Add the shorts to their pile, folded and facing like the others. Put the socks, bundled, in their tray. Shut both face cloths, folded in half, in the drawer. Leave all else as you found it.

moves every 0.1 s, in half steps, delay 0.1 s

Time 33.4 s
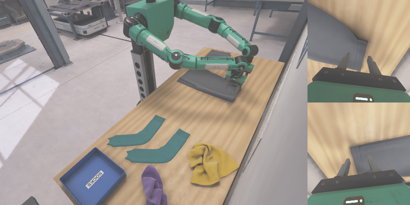C542 R614687474500599511423493564055e522626488 L635687500489599498577507436055e609615587

R500532500 L500532500
R504564498499500502500 L502564501501500498500
R505572499 L502570501
R507562500497500501500 L503562499501502498500
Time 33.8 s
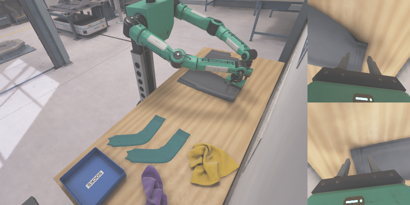C542 R615698473499599511423492564055e527627495 L636698499489599499577507436055e603620583

R502548501 L501550503
R494528503e553466568 L497530505
R489512507e533476547 L496516507
Re515488522 L493512505e449498456
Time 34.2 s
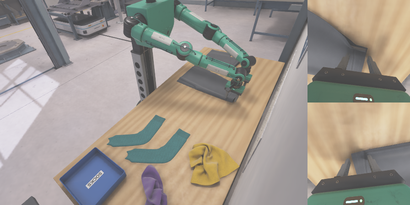C542 R616706473499599511423493564055e538620509 L637706499490599499576507436055e595623576

L494510506e445496452
L490502506e465498473
hold
hold
